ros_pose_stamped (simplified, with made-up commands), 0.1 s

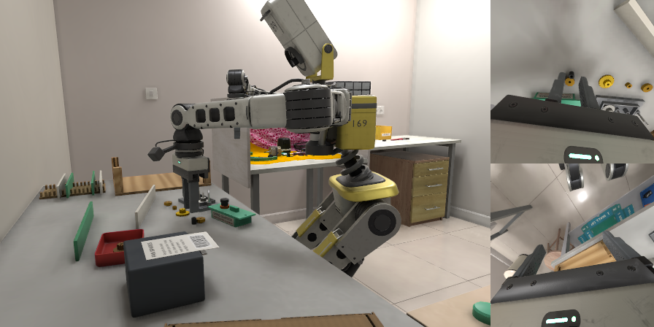R 309 -171 915, 0 0 -100, 0 100 0, 110. L 413 342 791, 0 0 -100, 49 -87 0, 28. Base. Camera 284 1124 1022, 0 -99 -17, -100 1 -2
right_pose: {position: {x: 0.3095, y: -0.1713, z: 0.9149}, orientation: {x: 0.000, y: 1.000, z: 0.000, w: 0.000}}
right_gripper: {position: 0.1100}
left_pose: {position: {x: 0.4132, y: 0.3417, z: 0.7908}, orientation: {x: 0.967, y: 0.254, z: 0.002, w: 0.001}}
left_gripper: {position: 0.0276}
base: {forward: 0.0000, left: 0.0000, turn_left: 0.000}

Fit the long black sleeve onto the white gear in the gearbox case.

right_pose: {position: {x: 0.3095, y: -0.1713, z: 0.9151}, orientation: {x: 0.000, y: 1.000, z: 0.000, w: 0.000}}
left_pose: {position: {x: 0.4123, y: 0.3417, z: 0.7748}, orientation: {x: 0.968, y: 0.249, z: -0.002, w: 0.000}}
base: {forward: 0.0001, left: 0.0000, turn_left: 0.000}
